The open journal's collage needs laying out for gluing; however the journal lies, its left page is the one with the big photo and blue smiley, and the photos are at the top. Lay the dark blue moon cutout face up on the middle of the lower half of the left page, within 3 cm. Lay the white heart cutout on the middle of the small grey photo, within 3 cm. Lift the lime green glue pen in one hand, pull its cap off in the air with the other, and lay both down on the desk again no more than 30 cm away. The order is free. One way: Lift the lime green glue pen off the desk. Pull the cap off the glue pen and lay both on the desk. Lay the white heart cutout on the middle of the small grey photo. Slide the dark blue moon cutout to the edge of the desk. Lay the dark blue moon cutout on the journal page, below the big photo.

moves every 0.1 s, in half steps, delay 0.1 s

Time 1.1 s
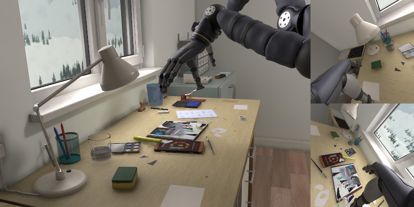C514 R552539593500600500404500472096t515488623i521606624m504606625r487607622l472604602e633438610 L519539473500600500596500528096t515512623i521394624m504394625r487393622l472396602e591516420

hold
R500504500 L500504500
R500516500e500516500 L500516500e500516500
R500530500e503532499 L500530500e500532500
R500542500e500542500 L500542500e500542500
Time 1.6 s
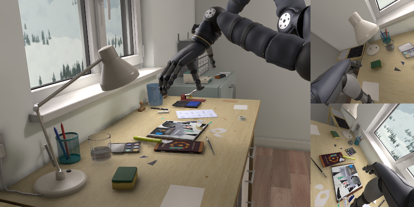C514 R552543593500600500404500472096t515488623i521606624m504606625r487607622l472604602e633442610 L519543474500600500596500528096t515512623i521394624m504394625r487393622l472396602e591520420

R500550500e493544500 L500550500e503546499
R501550498e493544500 L500550500e503546499
R501542498e500542500 L500542500e500542500
R500540500e500542500 L500540500e500542500
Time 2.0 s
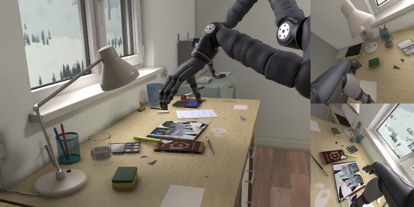C514 R552554593500600500404500472096t515488623i521606624m504606625r487607622l472604602e632451611 L519554474500600500596500528096t515512623i521394624m504394625r487393622l472396602e591530420

R500540500e500542500 L502540501e500542500
R500542500e500542500 L500542500e500542500
R500540500e500542500 L500542500e500542500
R500538500e503540499 L501538498e500540500
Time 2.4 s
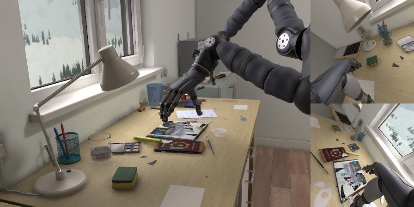C514 R552563593500600500404500472096t515488623i521606624m504606625r487607622l472604602e632460611 L519563474500600500596500528096t515512623i521394624m504394625r487393622l472396602e591539420

R500526500e511538497 L501526498e497534501
R500512500e511522497 L500512500
hold
hold
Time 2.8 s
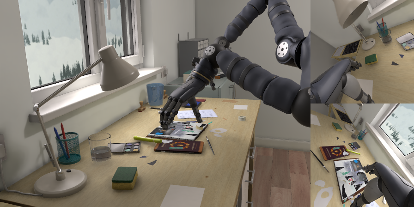C514 R552567593500600500404500472096t515488623i521606624m504606625r487607622l472604602e633466610 L519567474500600500596500528096t515512623i521394624m504394625r487393622l472396602e591544420

hold
hold
hold
hold
Ri501500500m501500500r500484501l500495502
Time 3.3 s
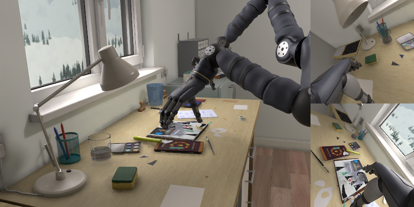C514 R552567593500600500404500472096t515488623i521606624m504606625r487607622l472604602e633465610 L519567474500600500596500528096t515512623i521394624m504394625r487393622l472396602e591544420

Ri502500500r500456492l502471507
Ri502500500m502500500r502438465l506442491
Rr503453448l507442463
Rr502479458l505468455
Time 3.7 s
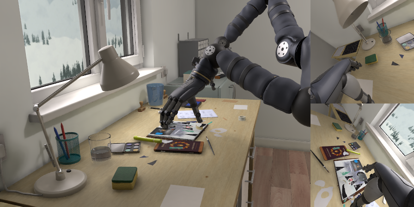C514 R552567593500600500404500472096t515488623i523605624m505606625r488560611l474571608e633466610 L519567474500600500596500528096t515512623i521394624m504394625r487393622l472396602e591544420

Rr501497481l501493467
Rl500500490
Rr500500498l501500498
Rr500500498l501500498
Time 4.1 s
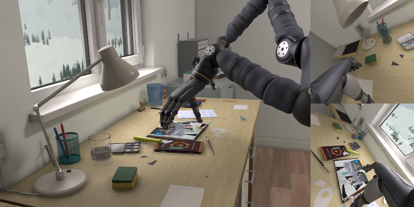C514 R552567593500600500404500472096t515488623i523606624m506606625r490539570l479538562e633466610 L519567474500600500596500528096t515512623i521394624m504394625r487393622l472396602e591544420

Rr500500498l500500498 Li501500500m501500500r500516501l500505502
Rr500500498 Li502500500r500543492l502529507
Rl500501499 Li502500500m502500500r502562465l506558491
Rr500501499 Lr503547448l507558463
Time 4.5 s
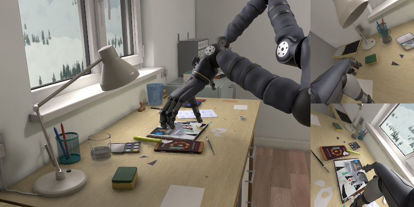C514 R552567593500600500404500472096t515488623i523606624m506606625r490539567l479538561e633466610 L519567474500600500596500528096t515512623i522395624m505394625r487426618l473415608e591544420

Rr500501499 Ll505532455
Ll501507470
Ll500499487
Lr500499496
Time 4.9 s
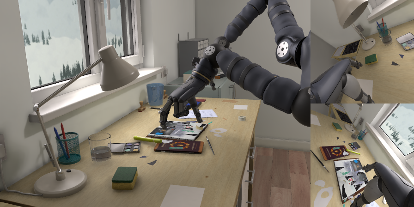C514 R552567593500600500404500472096t515488623i523606624m506606625r490540566l479539560e633466610 L519567474500600500596500528096t515512623i523394624m506394625r490460570l479461563e591544420

R498498499
R491496499498500503500 Lr500500498
R480494498497500510500 Lr500500499
R467490497494500518500
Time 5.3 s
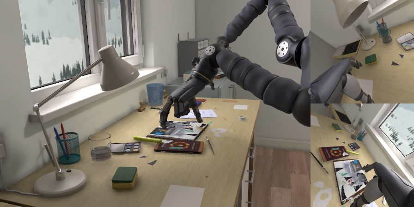C514 R550566592497600499404497472096t515488623i523606624m506606625r490540566l479539560e633467612 L519567474500600500596500528096t515512623i523394624m506394625r490460567l479461560e591544420

R454484498491502523500
R443480501490504524500
R432476504492504530500
R425472509491508534500e491548539
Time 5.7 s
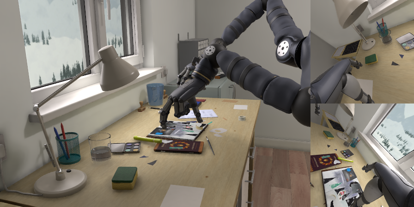C514 R537562592478597492406476475096t515488623i523606624m506606625r490540566l479539560e632474618 L519567474500600500596500528096t515512623i523394624m506394625r490460567l479461560e591544420

R421470516490512536500e490558541
R415468529492518537500e486568543
R416470536493524535500e483576541
R419478543494530529500e476582537
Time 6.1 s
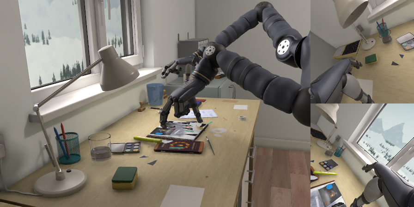C514 R518554598452587491414451490096t515488623i523606624m506606625r490540566l479539560e629488627 L519567474500600500596500528096t515512623i523394624m506394625r490460567l479461560e591544420

R421488546496534523500e469588533
R427502548496536514500e461594526
R435522543496536502500e457594518
R444540532496534491500e450596510
